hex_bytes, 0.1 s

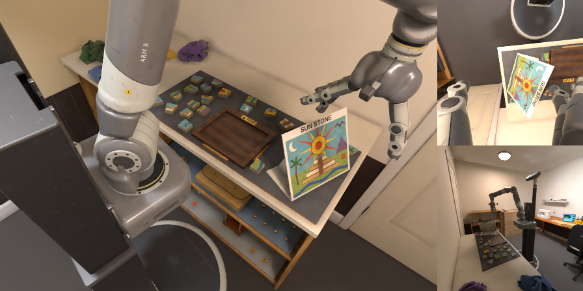R 321 405 432, -1 100 1, -66 -2 75, 152, tips 0 -92 176, 30 123 159, 0 89 178, -30 123 159. Base. Camera 1570, 2 74 67, 100 -3 0

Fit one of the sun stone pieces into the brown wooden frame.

7D18CA8267EB7FF7E61AB800800800800800800800800800800800800800800800
